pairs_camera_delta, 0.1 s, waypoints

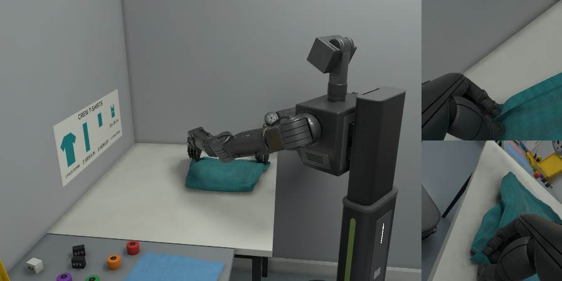R 259 100 1934, 1 95 31, -48 28 -83, 10, tips 13 28 105, 18 50 105, 3 51 105, -11 49 102, -24 49 92. L -62 88 1984, 0 88 47, 15 47 -87, 4, tips 12 -29 105, 18 -47 106, 3 -45 106, -10 -46 102, -23 -46 92. Base. Camera 775, -3 -94 -34

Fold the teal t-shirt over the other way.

R: position x=+0 y=+1 z=+0 rotation rx=+0.4 ry=+0.2 rz=-0.2 grip=-10 thumb thumb_x=+0 thumb_y=+7 thumb_z=+0 index index_x=+0 index_y=-7 index_z=+0 middle middle_x=+0 middle_y=-6 middle_z=+0 ring ring_x=+0 ring_y=-7 ring_z=+0 little little_x=+1 little_y=-8 little_z=+0 | L: position x=+0 y=+3 z=+1 rotation rx=+0.1 ry=+0.0 rz=+0.0 grip=-4 thumb thumb_x=+1 thumb_y=-6 thumb_z=-1 index index_x=+0 index_y=+6 index_z=-1 middle middle_x=+0 middle_y=+6 middle_z=-1 ring ring_x=+0 ring_y=+6 ring_z=+0 little little_x=+0 little_y=+5 little_z=+0 | base forward=+0 left=+0 turn_left=+0.0
